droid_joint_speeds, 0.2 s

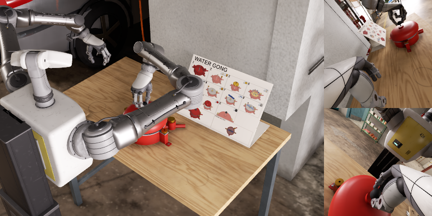R joints 87 32 -68 95 129 -103 -99, 508 -15 166, 0 -1 -100, -100 -8 0, 23, tips 15 31 134, 26 71 135, 7 70 136, -11 44 64. L joints 105 87 -112 100 138 -45 -51, 608 402 177, 0 0 -100, -49 87 0, 49, tips 13 -18 134, 25 -84 135, 7 -83 135, -11 -43 71. Torso joints 677. Base. Camera -487 -1056 1273, 57 54 -62, 66 -75 -3

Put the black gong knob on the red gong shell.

[-0.05, -0.03, -0.03, -0.02, -0.05, 0.01, -0.02, 0.92, 0.000, 0.000, 0.000, 0.000, 0.000, 0.000, 0.000, 0.000, 0.000, 0.000, 0.000, 0.000, 0.00, 0.00, 0.00, 0.00, 0.00, 0.00, 0.00, 0.53, 0.000, 0.000, 0.000, 0.000, 0.000, 0.000, 0.000, 0.000, 0.000, 0.000, 0.000, 0.000, 0.000, 0.000, 0.000, 0.00]
